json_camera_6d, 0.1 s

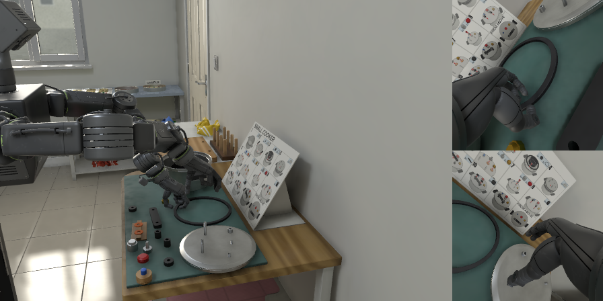R -72 116 1095, 0 94 33, 97 -8 25, 75, tips 13 -4 104, 20 83 105, 6 83 105, -8 34 55, -18 33 50. L -173 204 1271, 0 94 34, -100 -3 7, 11, tips 14 -23 91, 14 -56 92, 5 -36 62, -8 -34 56, -18 -33 50. Base. Camera 624, 0 -94 -33
{"right": {"position": [-0.072, 0.116, 1.095], "rotation": [-0.259, -0.324, 0.910, 0.966, -0.085, 0.245], "gripper": 0.075, "thumb": [0.013, -0.004, 0.104], "index": [0.020, 0.083, 0.105], "middle": [0.006, 0.083, 0.105], "ring": [-0.008, 0.034, 0.055], "little": [-0.018, 0.033, 0.050]}, "left": {"position": [-0.173, 0.204, 1.271], "rotation": [-0.077, 0.334, -0.939, -0.997, -0.030, 0.071], "gripper": 0.011, "thumb": [0.014, -0.023, 0.091], "index": [0.014, -0.056, 0.092], "middle": [0.005, -0.036, 0.062], "ring": [-0.008, -0.034, 0.056], "little": [-0.018, -0.033, 0.050]}, "base": [0.000, 0.000, 0.000]}

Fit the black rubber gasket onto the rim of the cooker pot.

{"right": {"position": [-0.072, 0.116, 1.095], "rotation": [-0.259, -0.323, 0.910, 0.966, -0.085, 0.245], "gripper": 0.075, "thumb": [0.013, -0.005, 0.104], "index": [0.020, 0.084, 0.105], "middle": [0.006, 0.083, 0.105], "ring": [-0.008, 0.034, 0.055], "little": [-0.018, 0.033, 0.050]}, "left": {"position": [-0.173, 0.207, 1.272], "rotation": [-0.076, 0.334, -0.940, -0.997, -0.029, 0.071], "gripper": 0.011, "thumb": [0.014, -0.023, 0.091], "index": [0.014, -0.057, 0.091], "middle": [0.005, -0.037, 0.062], "ring": [-0.008, -0.034, 0.055], "little": [-0.018, -0.033, 0.050]}, "base": [0.000, 0.000, 0.000]}
